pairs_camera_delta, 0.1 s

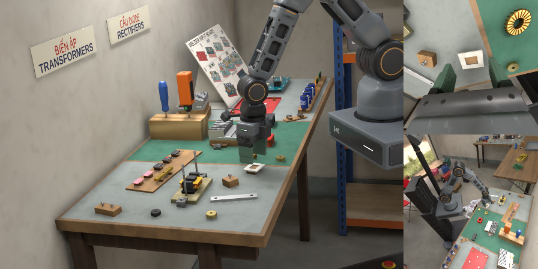R 144 56 1571, 4 95 32, 55 -29 78, 68. Base. Camera 644, -10 -94 -33

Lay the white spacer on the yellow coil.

position x=+2 y=+7 z=+3 rotation rx=-0.1 ry=-0.7 rz=-1.3 | base forward=+0 left=+0 turn_left=+0.0
